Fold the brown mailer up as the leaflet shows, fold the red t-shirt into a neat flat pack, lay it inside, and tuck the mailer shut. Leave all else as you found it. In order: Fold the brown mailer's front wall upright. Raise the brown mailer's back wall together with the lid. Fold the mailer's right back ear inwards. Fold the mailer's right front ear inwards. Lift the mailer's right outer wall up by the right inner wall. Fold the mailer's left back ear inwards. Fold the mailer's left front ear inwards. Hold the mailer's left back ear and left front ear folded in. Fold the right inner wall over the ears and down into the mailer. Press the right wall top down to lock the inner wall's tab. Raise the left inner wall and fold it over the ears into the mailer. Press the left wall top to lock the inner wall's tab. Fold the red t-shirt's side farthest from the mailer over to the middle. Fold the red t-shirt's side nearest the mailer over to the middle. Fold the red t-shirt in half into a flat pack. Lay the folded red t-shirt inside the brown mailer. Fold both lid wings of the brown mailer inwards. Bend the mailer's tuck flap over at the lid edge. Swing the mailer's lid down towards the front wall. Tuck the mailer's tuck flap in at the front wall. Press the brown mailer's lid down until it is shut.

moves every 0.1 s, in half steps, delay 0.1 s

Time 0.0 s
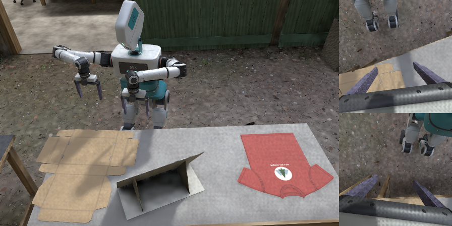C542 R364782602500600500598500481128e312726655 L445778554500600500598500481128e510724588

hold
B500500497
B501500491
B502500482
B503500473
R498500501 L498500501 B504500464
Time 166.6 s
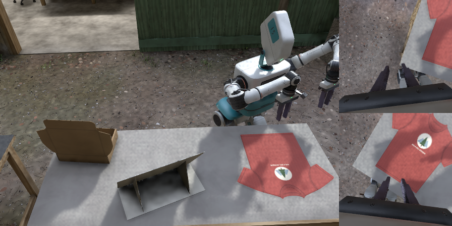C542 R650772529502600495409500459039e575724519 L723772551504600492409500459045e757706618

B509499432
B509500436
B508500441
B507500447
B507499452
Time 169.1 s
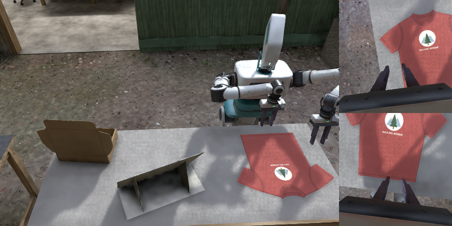C542 R635784530500600498400500499042e562729533 L695785494499599483400499499045e748714558

R549526509e544502487 L516528453494500502500e493510485
R566534514502500499500 L521538438494500502500
R568536515504500499500 L522540434494500500500
R563534513 L520540432492500501500
R560530509500500500500 L520538432492500501500
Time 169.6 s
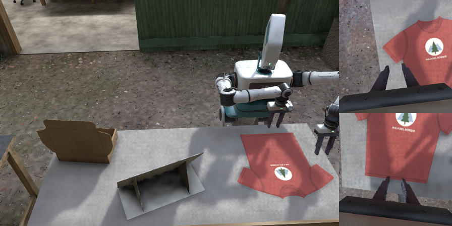C542 R652792534500600500400500499042e577731529 L700795478498598478400498499045e746719552

R559528507501498502500 L520538434492500503500
R557530506 L520538434492500503500
R557530506500500500500 L520538434492500501500
R556528504 L518538435492500501500
R558528504498500501500 L514528453494500500500
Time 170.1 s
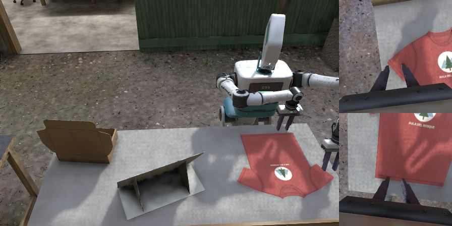C542 R668800536498600501400498498042e594734529 L706806459497596473400497499045e742728544

R559530506
R558528508499500503500
R557528506
R541520503 L500500500
R515508501
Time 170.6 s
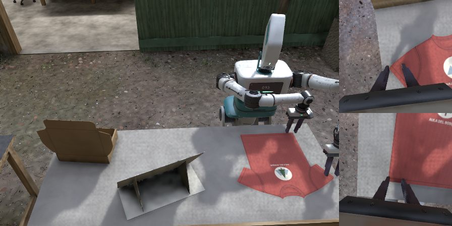C542 R682807537496600500400496498042e608737532 L706807457497596471400497499045e742730543

hold
hold
R500508500 L500508500
R500516500 L500516500
R500518500 L500520500
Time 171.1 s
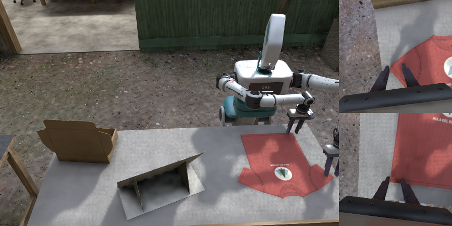C542 R683809537496600500400496498042e610739533 L706809457497596471400497499045e742730542

R500518500 L500520500
R500520500 L500520500
R499518498 L502518499
R500510500 L502510499
hold
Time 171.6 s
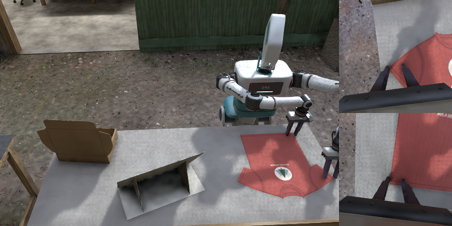C542 R683814537496600500400496498042e610741532 L706812457497596471400497499045e742732542

hold
R497502499500500500495 L498506501500500500495
L496506499
R496502499500500500495 L494506500
R494502500 L494506500
R494502500502500499495 L492506501501500502495
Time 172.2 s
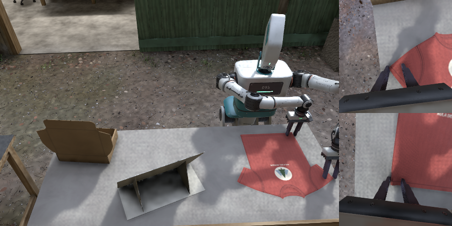C542 R682814537497600499400496498037e610741532 L706812457498596470400497499040e741732542

R493502498 L492506501
R496502499500500500495 L492506501501500502495
R496502499 L492506501e493494498
R496504499500500500495 L490506501501500502495e493494498
R494504500 L490506501
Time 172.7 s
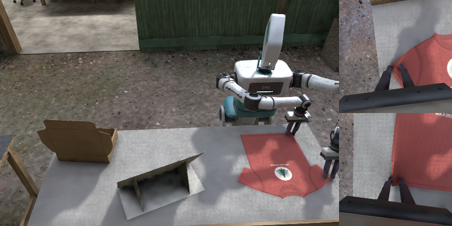C542 R681814537497600500400497498022e608741531 L704812457497595470400497499025e740731541

R494504500500500500495 L492506501502500499495
R494502500
R494504500501500502495 L494506502501500502495
R494504500 L492506503
R497504499500500500497 L494506500500502500495
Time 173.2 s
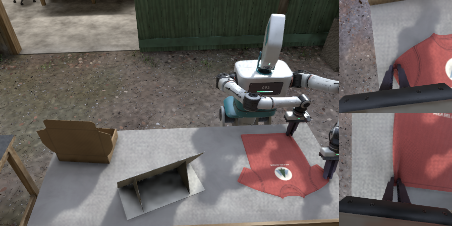C542 R679814537496600500400496498012e607740531 L703812457497595470400497499016e740731541

R497504499
R500504500500500500497 L498506501502500499497
hold
R500504500500500500497 L499506503501500502497
hold
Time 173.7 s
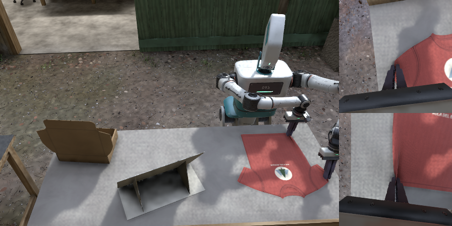C542 R679813537496600500400496498003e607740531 L702813457498596470400497499003e739731541

hold
R500504500500500500504
R500500500501500497500 L498494501
R498492501500500494500 L496476501
R498488501498500494500 L491462499
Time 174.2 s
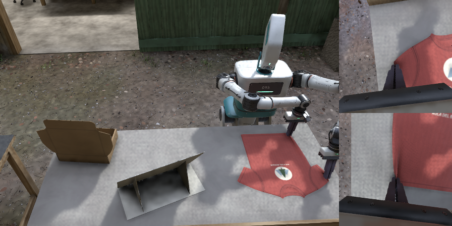C542 R679813537498600500400498498003e606740531 L702811457497596471400496499003e739731541

R496486499498500494500 L487462500
R496488499498500494500 L485468501501500497500
R496488499498500494500 L485470499
R496488499498500494500 L483470499
R494490500498500494500 L479472501
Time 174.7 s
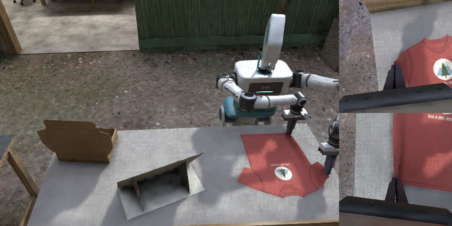C542 R678809537504600497400504498003e600738530 L698801457498596471400497499003e736726541

R492490501500500494500 L477474499
R492490501500498494500 L477474499
R491490499498500494500 L472476499
R489492499498500494500 L468478500
R487492500 L466480501
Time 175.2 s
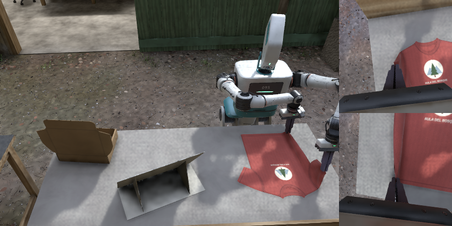C542 R675807537510599496401510498003e594737529 L690794457498596471400497499003e731723540

R490492501499500496500 L466480499
R489492499498500494500 L464482499499500498500
R487494500499500492500 L461484498
R485494501499500492500 L458488499
R485496501498500494500 L458490499
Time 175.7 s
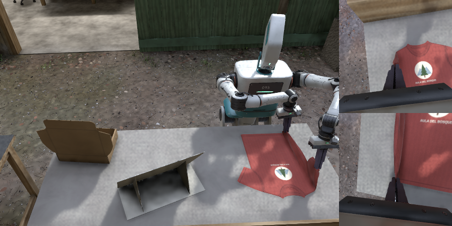C542 R672805537515599495401515498003e589736528 L681790456499596471400498499003e725721538

R485496501498498494500 L458490499
R485496499498498494500 L456494500
R485498499498500494500 L456498500
R487500500498500494500 L456498500
R485500501500500494500 L457500498
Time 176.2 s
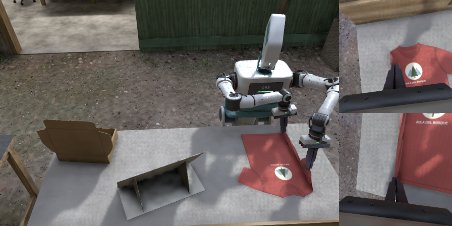C542 R668804537521597493402521496003e580737528 L668788456499596471400498499003e714721536

R485500501500500494500 L457504498
R485502499498500494500 L456508500
R487502500498500494500 L458510499
R487504500498498494500 L460512499
R487504500498498494500 L462514500499498498500
